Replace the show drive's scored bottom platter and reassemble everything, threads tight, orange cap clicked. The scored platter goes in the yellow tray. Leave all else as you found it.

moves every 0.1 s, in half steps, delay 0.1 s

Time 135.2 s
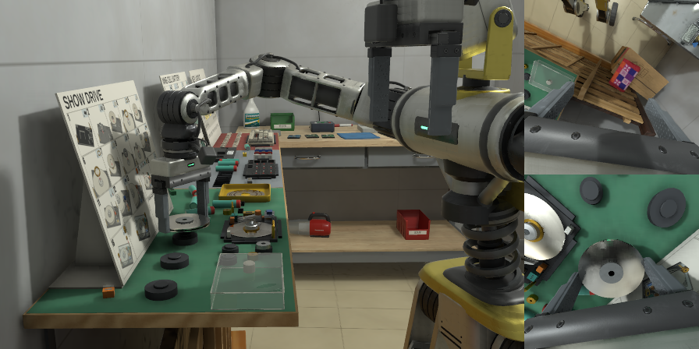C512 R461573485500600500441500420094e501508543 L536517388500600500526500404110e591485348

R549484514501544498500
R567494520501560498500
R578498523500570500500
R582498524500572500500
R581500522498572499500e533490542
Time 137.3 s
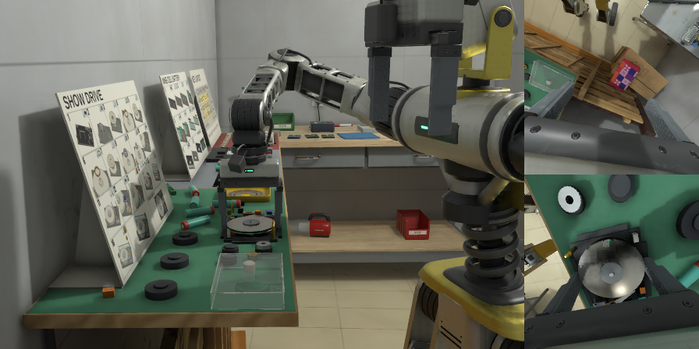C512 R492579494500600500400500503094e513505561 L536517388500600500526500404110e591485348

hold
hold
R500500500500500500510
R500500500500500500509
hold
hold
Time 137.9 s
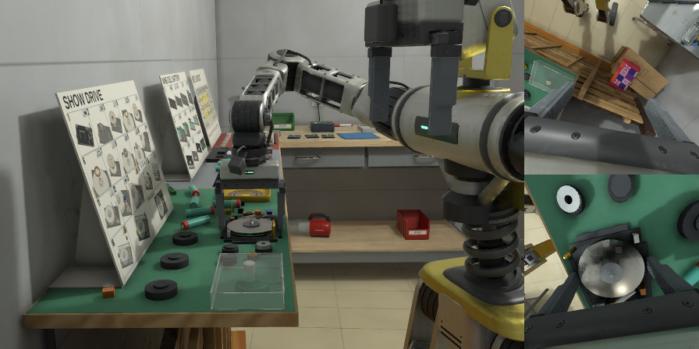C512 R492580494500600500400500503103e512505561 L536517388500600500526500404110e591485348

R500486500500490500500
R500462500500470500500
R501450496500448500500
R503452490500428500500e504482495
R506466475500420500460e493482482
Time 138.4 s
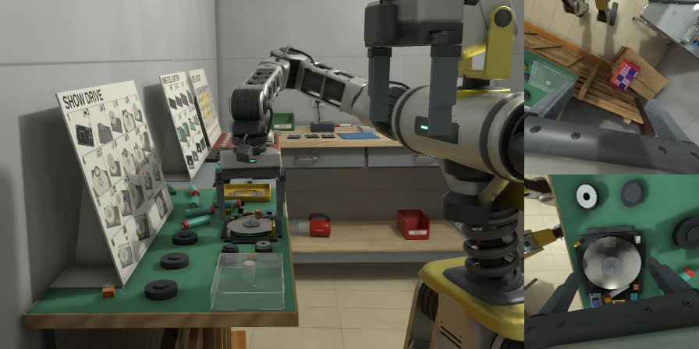C512 R492573494500600500402500480103e513504561 L536517388500600500526500404110e591485348

R508484456500418500460e479486465
R512498437500412500460e468488446
R516500422500402500474
R517500423500402500500
R513504435498412499500
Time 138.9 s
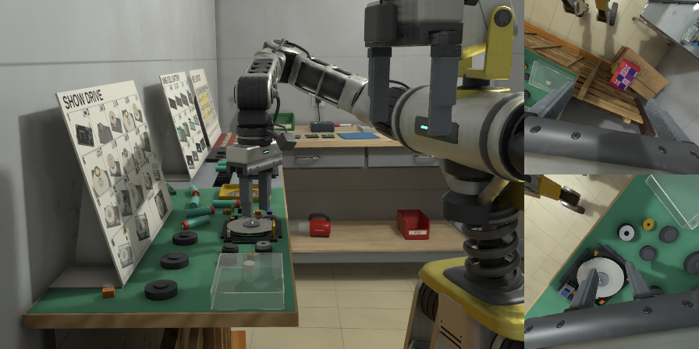C512 R495568480500600500449500414037e507500550 L536517388500600500526500404110e591485348

R509514454498420499500
R505530476500422500500e483516475
R501530488500442500500e490512487
R501514496500474500500
R500502500500494500500
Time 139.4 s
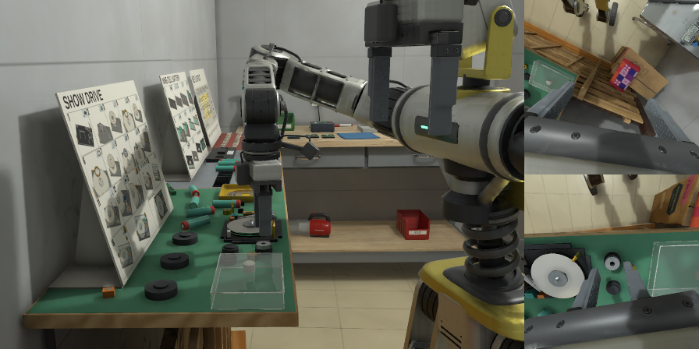C512 R498573469500600500520500402037e501503540 L536517388500600500526500403110e591485348

hold
hold
R500520500
R502536501
R502530501
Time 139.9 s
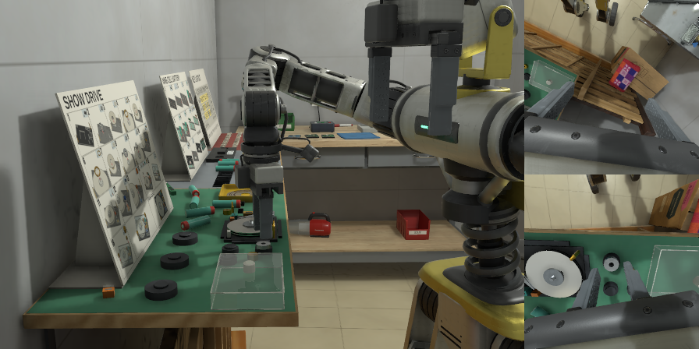C512 R497574469500600500523500403037e501504539 L536517388500600500526500404110e591485348

R500518500
hold
hold
R500500500499500502477
hold
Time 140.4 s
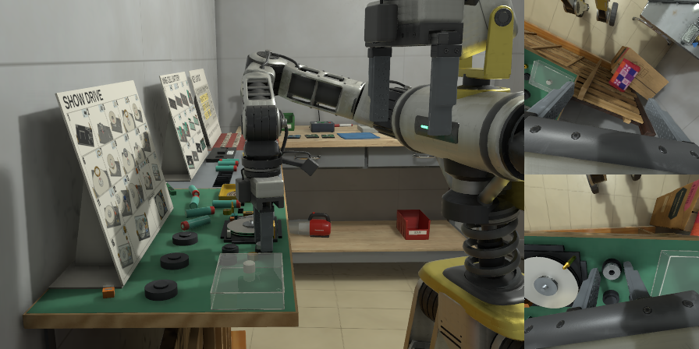C512 R498580469500600500523500403037e500507539 L536517388500600500526500404110e591485348

hold
hold
hold
hold
R500476500501494498500
R499454502501486498500
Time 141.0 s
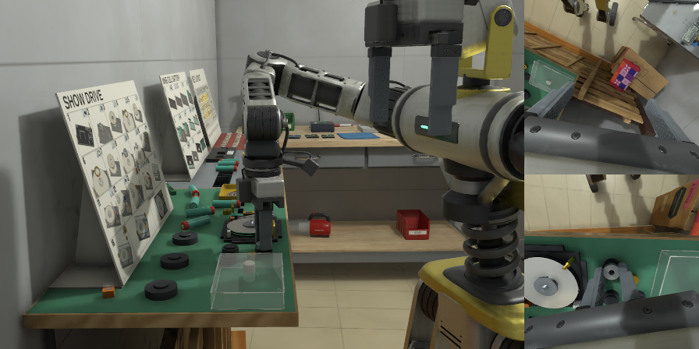C512 R498579469500600500524500403022e500507539 L536517388500600500526500404110e591485348

R496450515500474500500
R493458530500466500500
R489476552500464500500
R486492569500464500500e530510564
R484500575500464500500e534514568
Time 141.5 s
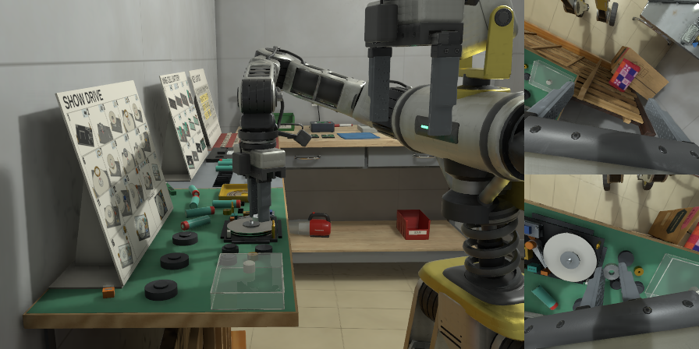C512 R496569478500600500550500413022e504505547 L536517388500600500526500404110e591485348

R484502572500464500500e535518563
R487504558500470500500
R492508541502476501500
R496520522503478500500
R498528509501480498500
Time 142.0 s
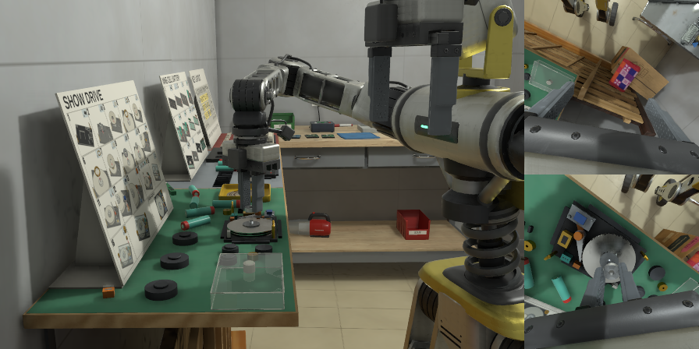C512 R492571494500600500572500431022e512509562 L536517388500600500526500404110e591485348

R498520503500488500500
hold
hold
hold
R500500500500498500500
R500502500500488500500
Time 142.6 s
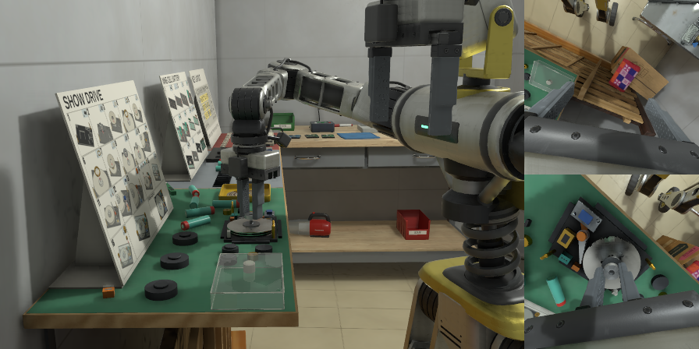C512 R492574494500600500577500437022e512511563 L536517388500600500526500404110e591485348

R502504501500478500500
R500504500500480500500
R500506500500490500500
R500508500500496500500
R500510500
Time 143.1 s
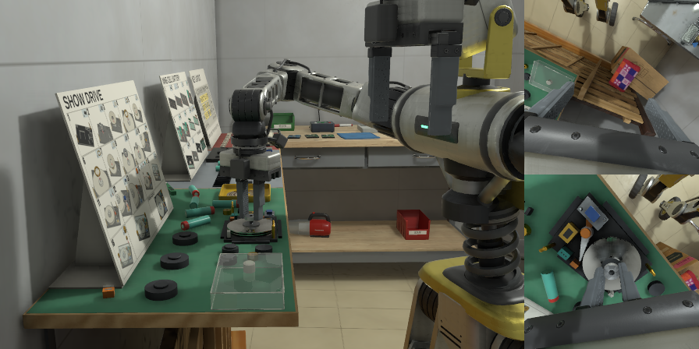C512 R492575494500600500585500448022e512512563 L536517388500600500526500404110e591485348

hold
hold
hold
R500502500500548500500
R500502500500598500500e501492498
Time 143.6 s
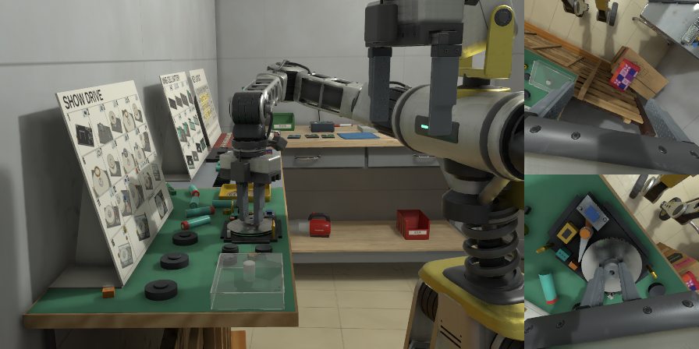C512 R492576494500600500583500444022e512512563 L536517388500600500526500404110e591485348

R500502500500614500500
R500502500500616500500
R500502500500616500500e501492498
R500502500500616500500
R500502500500616500500
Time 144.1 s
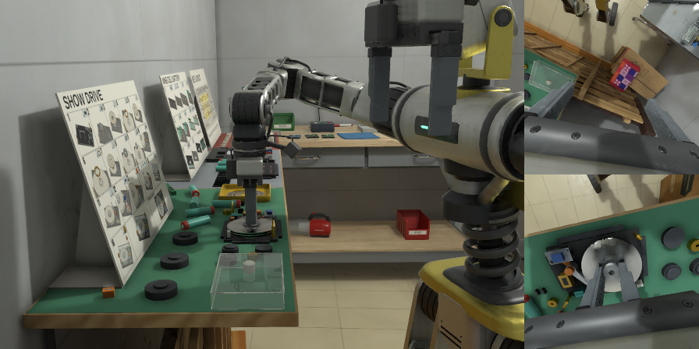C512 R492576494500600500489500401022e512511563 L536517388500600500526500404110e591485348

R500502500500616500500e501492498
R500502500500616500500
R500502500500616500500
R502502501500616500500e501492498
R502502501500614500500
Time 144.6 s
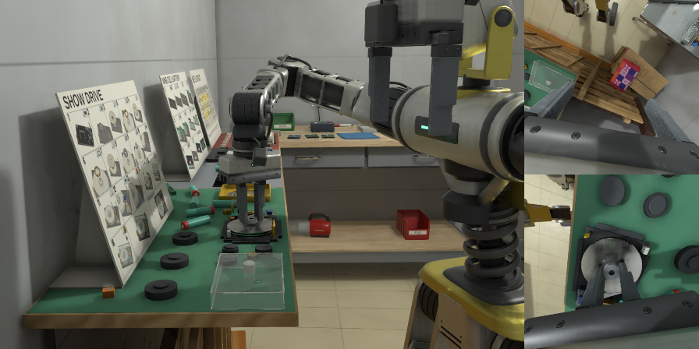C512 R492576494500600500410500456022e512509562 L536517388500600500526500404110e591485348

R502502501500614500500
R500502500500616500500e501490496
R500502500501616498500
R502502501501616498500
R502502501500616500500e502490497
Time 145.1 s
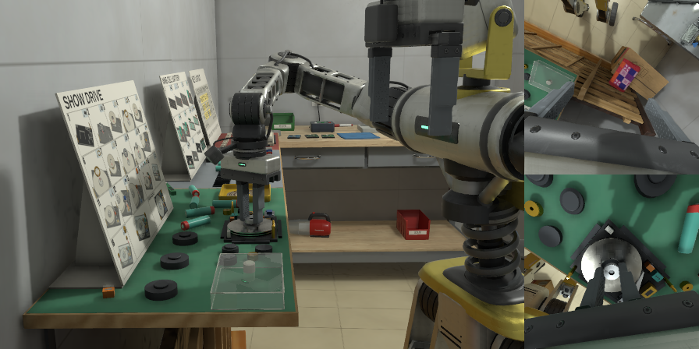C512 R492576494500600500427500568022e513507562 L536517388500600500526500404110e591485348

R502502501500616500500
R500502500500616500500
R500502500501616498500e499490494
R500502500500616500500
R500502500500616500500
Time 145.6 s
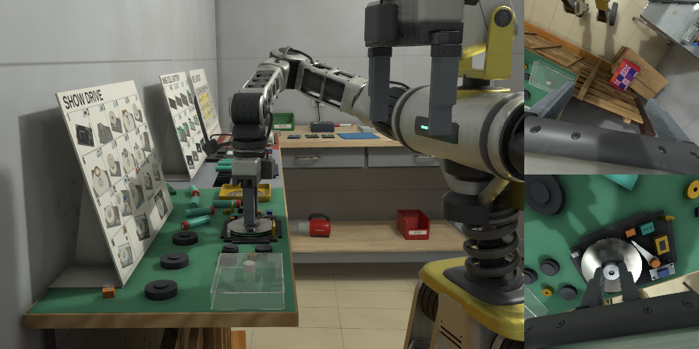C512 R492576494500600500528500596022e513504561 L536517388500600500526500404110e591485348

R500502500500614500500
R500502500500614500500
R500502500500616500500
R500502500500608500500
R500502500500566500500
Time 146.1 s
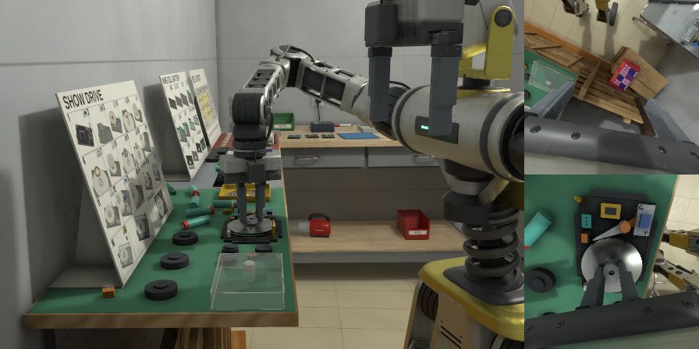C512 R492576494500600500598500519022e513503561 L536517388500600500526500404110e591485348

R500502500500522500500
R500502500500504500500
hold
hold
R500502500500450500512
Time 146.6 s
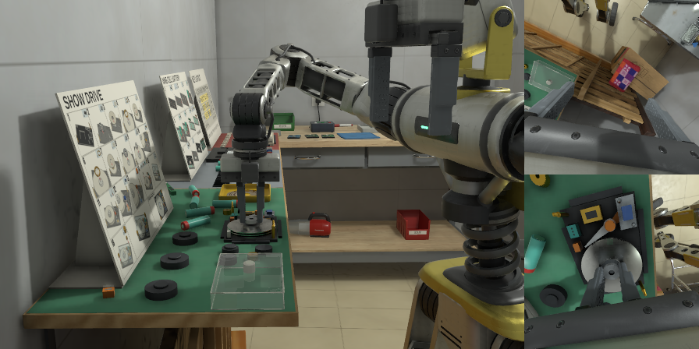C512 R492576494499600500600501499022e514503561 L536517388500600500526500404110e591485348

R498502499500400500500
R498500499500382500500
R500498500500382500500
R500498500500384500500e499506502
R500500500500384500500
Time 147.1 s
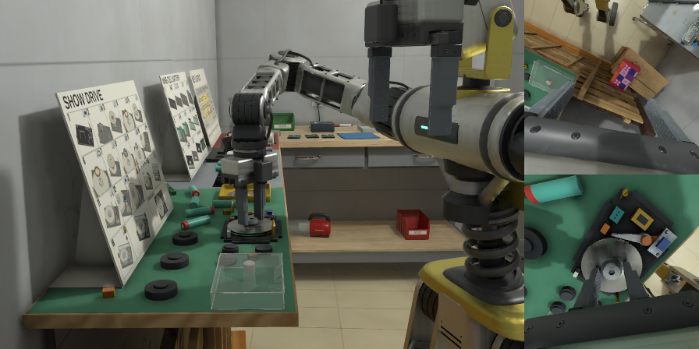C512 R492576494500600500561500580034e513506562 L536517388500600500526500404110e591485348

R498500499500382500500
R500500500500382500500e499506502
R500500500500384500500
R500500500500384500500
R500500500500384500500e500506503
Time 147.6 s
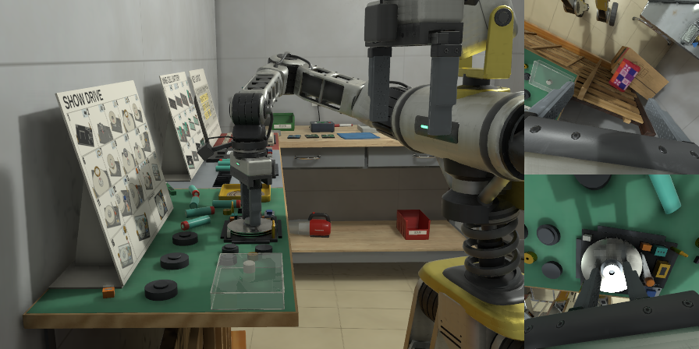C512 R492576494500600500455500589034e512508562 L536517388500600500526500404110e591485348

R500500500498382499500
R500498500498382499500
R500500500500384500500e500502503
R500500500500384500500
R500500500500382500500
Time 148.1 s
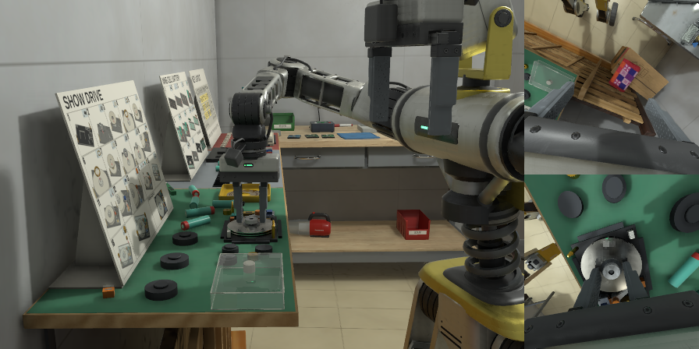C512 R492576494500600500400500499034e512510563 L536517388500600500526500403110e591485348

R500500500500384500500e499506502
R500500500500384500500
R500500500500382500500
R500500500500382500500e500506503
R500500500498384499500
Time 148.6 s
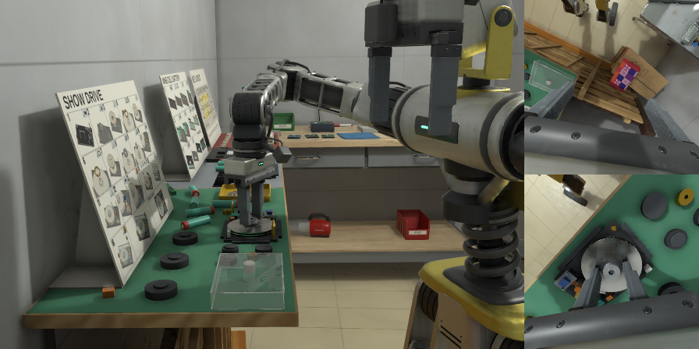C512 R492576494500600500458500409034e512512563 L536517388500600500526500404110e591485348

R500500500500384500500e500502500
R500500500500384500500
R500500500500384500500
R500500500500384500500e500502500
R500498500500398500480
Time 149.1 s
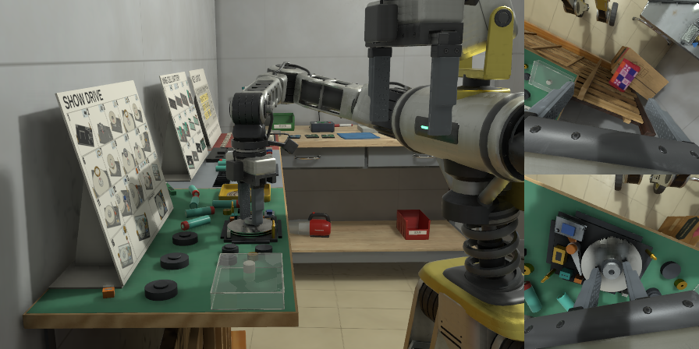C512 R492576494500600500562500422034e512514563 L536517388500600500526500404110e591485348

R500500500500482500500
R500500500500570500500
R500500500500610500500e500492497
R500500500500616500500
R500500500500616500500
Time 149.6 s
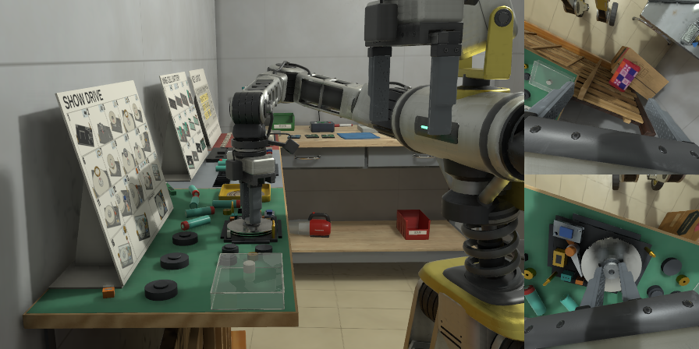C512 R492576494500600500548500412022e512513563 L536517388500600500526500403110e591485348

R500500500501618498490e500492497
R500500500501618498500
R500502500500616500500
R500502500500616500500e501492498
R500500500500616500500
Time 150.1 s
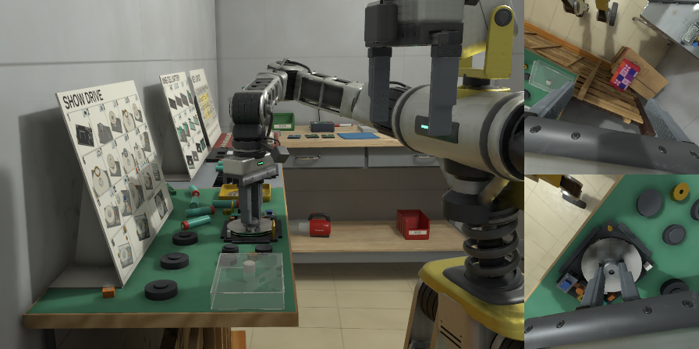C512 R492576494500600500434500425022e512512563 L536517388500600500526500404110e591485348

R500500500500616500500
R500502500500618500500e501494498
R500502500500618500500
R500500500500616500500
R500500500500616500500e501492498
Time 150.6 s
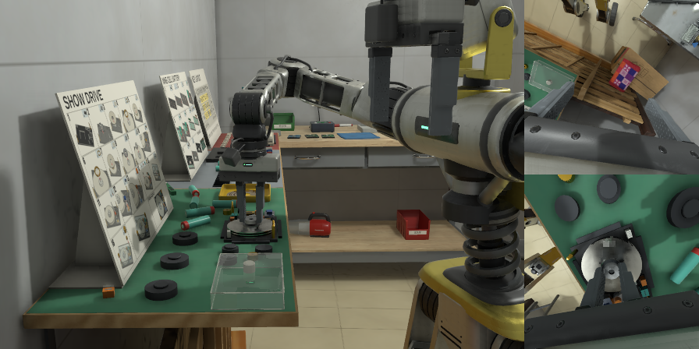C512 R492576494500600500404500527022e512510563 L536517388500600500526500404110e591485348

R500500500500616500500
R500502500500616500500
R500502500500618500500e501490498
R500500500500618500500
R500500500500616500500
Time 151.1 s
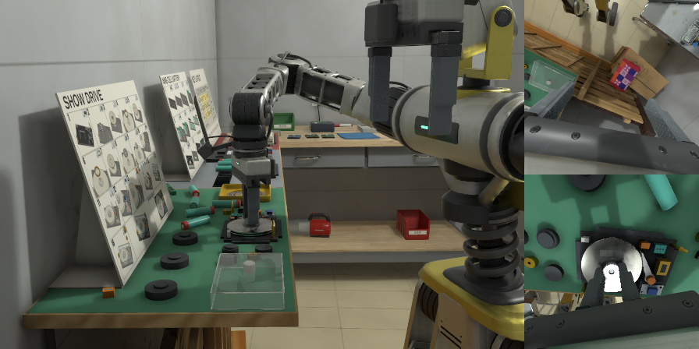C512 R492576494500600500482500598022e513508562 L536517388500600500526500403110e591485348

R500502500500616500500e501490496
R500502500500616500500
R500500500500616500500
R500502500500618500500e501490496
R500502500500618500500
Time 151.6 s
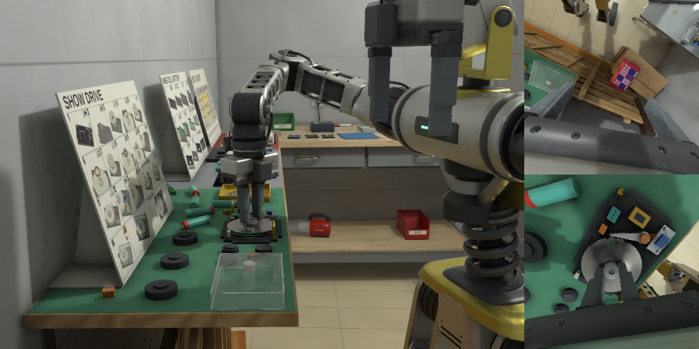C512 R492576494500600500580500560022e513506562 L536517388500600500526500404110e591485348

R500500500500608500500
R500500500500566500500
R500500500500524500500
hold
hold
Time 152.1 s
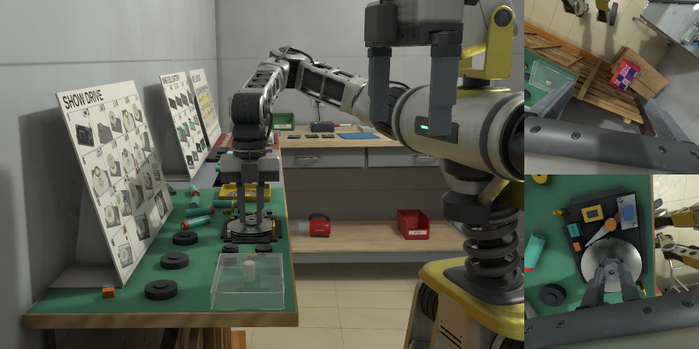C512 R492576494500600500600500500022e513504561 L536517388500600500526500404110e591485348

R500500500500450500512e500498500
R500500500500400500500
R500500500500384500500
R500502500500384500500
R500500500500384500500e499506502
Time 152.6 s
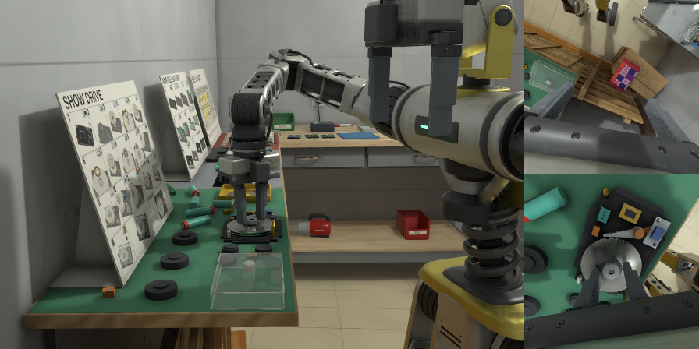C512 R492576494500600500576500565034e513505561 L536517388500600500526500404110e591485348

R500500500500384500500
R500500500500382500500
R499500502500382500500e500506503
R500500500498384499500
R501500498498384499500
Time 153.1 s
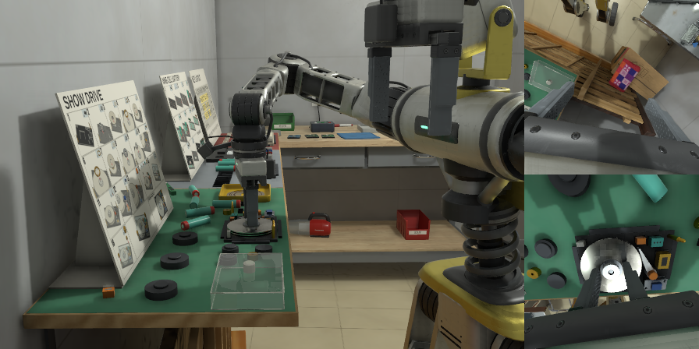C512 R492576494500600501475499597034e512507562 L536517388500600500526500404110e591485348

R500500500499384502500e502502504
R500500500499384502500
R500500500500384500500
R500500500501384498500
R498500499500384500500e499506502
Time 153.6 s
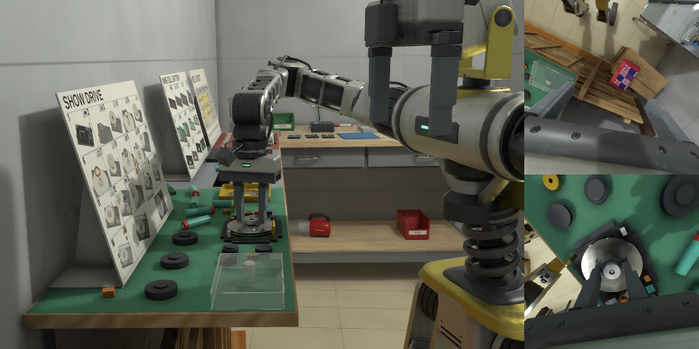C512 R492576494500600500402500520034e512509563 L536517388500600500526500404110e591485348

R500500500500382500500
R500500500500382500500e500504503
R500500500500384500500
R500500500500384500500
R500500500500384500500e500504503
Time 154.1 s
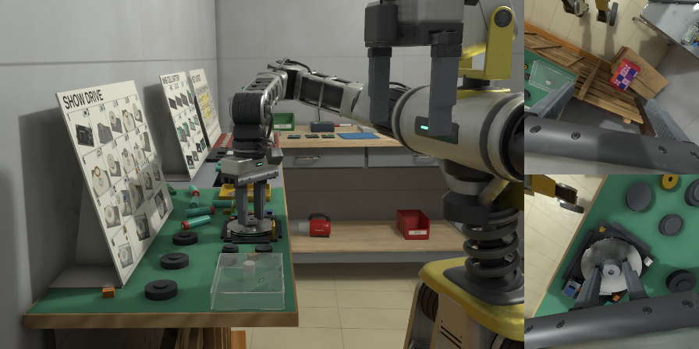C512 R492576494500600500439500421034e512511563 L536517388500600500526500404110e591485348

R500500500500384500500
R500500500500384500500
R500500500501384498500e498500499
R500500500501382498500
R500500500500382500500
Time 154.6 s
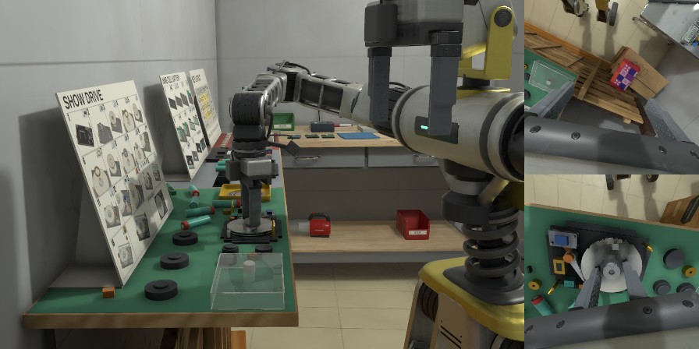C512 R492576494500600500544500410034e512513563 L536517388500600500526500403110e591485348

R499500502500400500480
R500500500500484500500e500498500
R500500500500570500500
R500500500500608500500
R500500500500618500500e501492498
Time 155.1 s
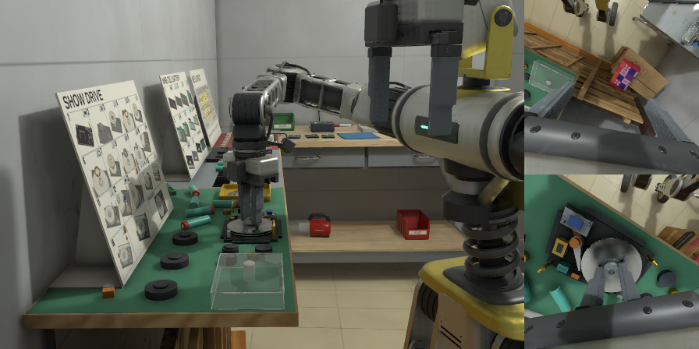C512 R492576494500600500558500418022e512513563 L536517388500600500526500404110e591485348

R500500500500618500500
R500500500500616500500
R500500500500616500500e501492498
R500500500500618500500
R500500500500618500500
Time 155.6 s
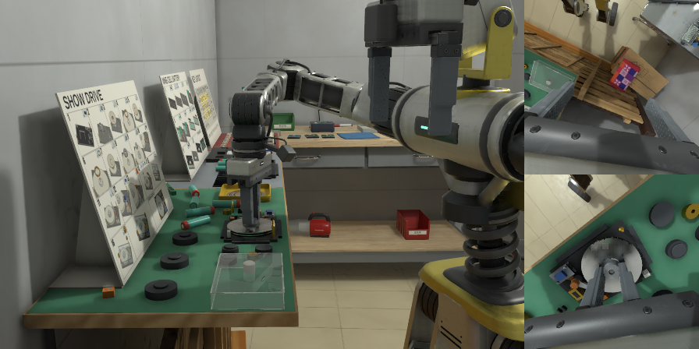C512 R492576494500600500452500412022e512512563 L536517388500600500526500404110e591485348

R500500500500616500500e501492498
R500500500500616500500
R500500500500616500500
R500500500500616500500e501492498
R500500500500616500500
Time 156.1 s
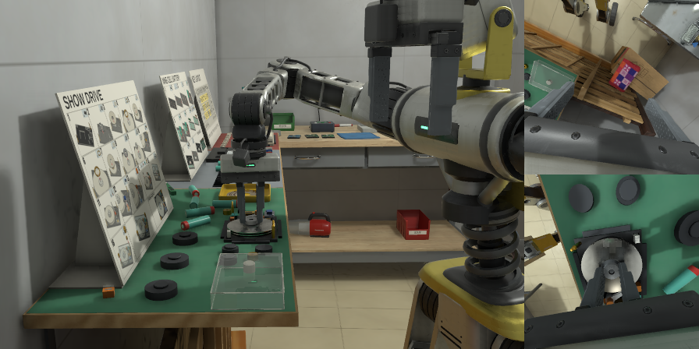C512 R492576494500600500400500504022e512510563 L536517388500600500526500404110e591485348

R500500500502618501500
R500500500501618498500e499490494
R500500500500616500500
R500500500500616500500
R500500500500616500500e501494498
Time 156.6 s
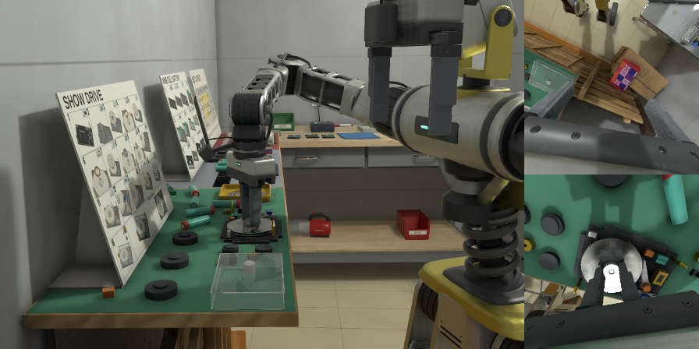C512 R492576494500600500460500592022e513508562 L536517388500600500526500404110e591485348

R500500500500618500500
R500500500500618500500e500488493
R500500500500616500500
R500500500500616500500
R500500500500616500500
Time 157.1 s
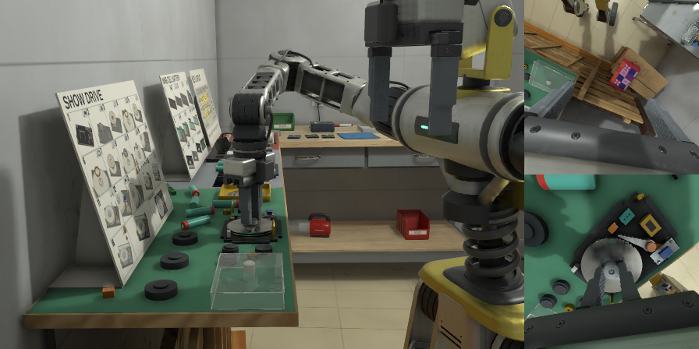C512 R492576494500600500565500576022e513506562 L536517388500600500526500404110e591485348

R500500500500616500500e501490496
R500500500500608500500
R500500500500568500500
R500500500500524500500
hold
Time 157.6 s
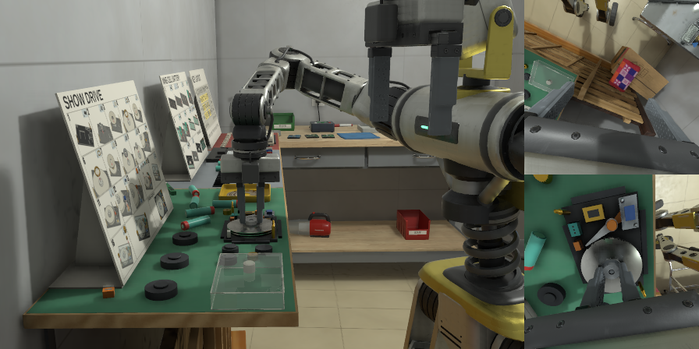C512 R492577494500600500600500501022e513504561 L536517388500600500526500404110e591485348

hold
R500500500500452500512e502498501
R500500500500406500500
R500500500500390500500
R500502500500390500500
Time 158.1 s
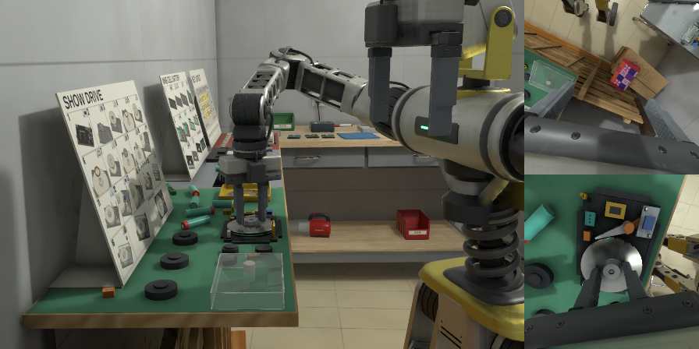C512 R492576494500600500589500545034e513505561 L536517388500600500526500404110e591485348

R500500500500390500500e499506502
R500500500500390500500
R500500500500388500500
R499500502500388500500e500504503
R500500500500390500500
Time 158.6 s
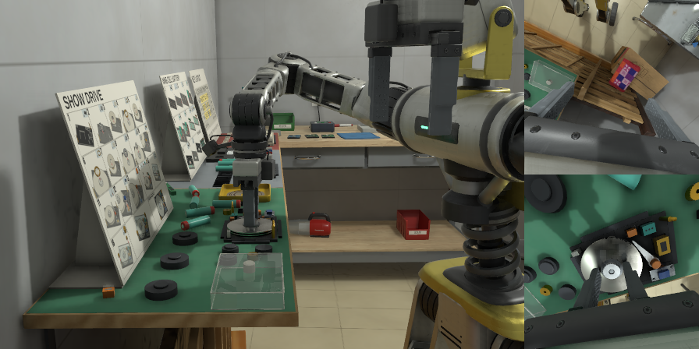C512 R492577494500600500504500600034e513508562 L536517388500600500526500404110e591485348

R500500500500390500500
R500500500500390500500
R500500500500390500500e500502503
R500500500500388500500
R500500500500388500500
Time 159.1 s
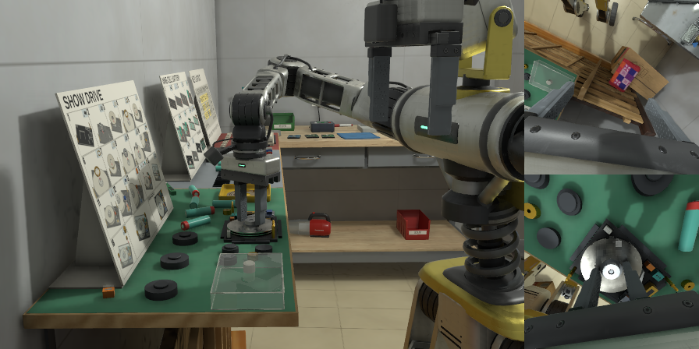C512 R492577494500600500415500553034e512509562 L536517388500600500526500404110e591485348

R500500500500390500500
R500500500500390500500e500502500
R500500500500390500500
R500500500500404500480
R500500500500478500500
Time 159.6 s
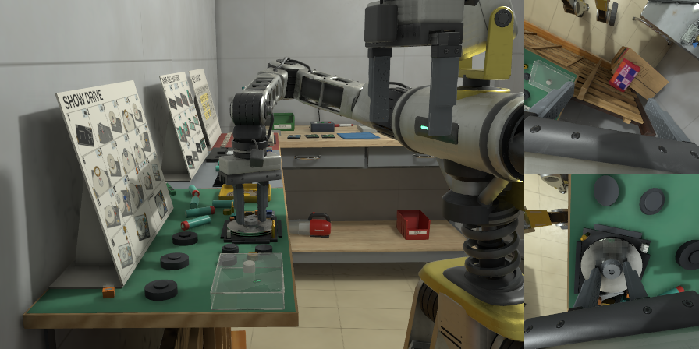C512 R492577494499600500411499453033e512511563 L536517388500600500526500404110e591485348

R500500500500558500500e500494497
R500500500500592500500
R500500500500598500500
R500500500498600499500e501492496
R500500500500600500500
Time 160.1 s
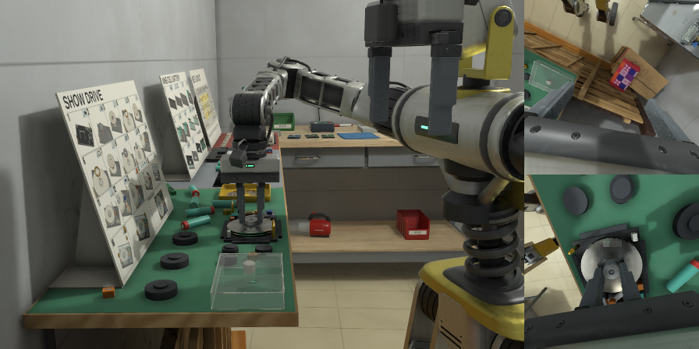C512 R492577494500600500401500510024e512510563 L536517388500600500526500404110e591485348

R500500500500598500500
R500500500500592500500
R500500500500558500500
hold
R500500500500502500500
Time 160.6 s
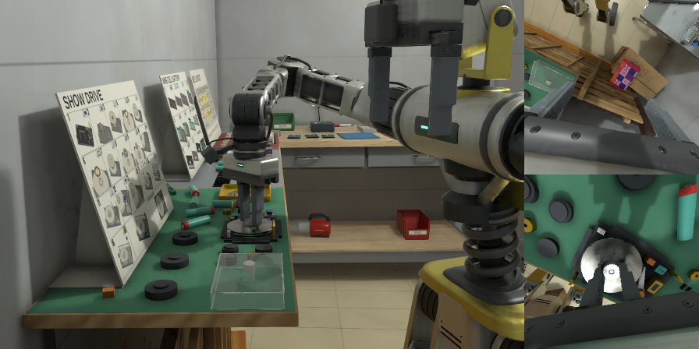C512 R492577494500600500433500574024e512509562 L536517388500600500526500404110e591485348

hold
R500500500500506500500
R500500500500536500500e501492498
R500500500500570500500
R500500500500584500500
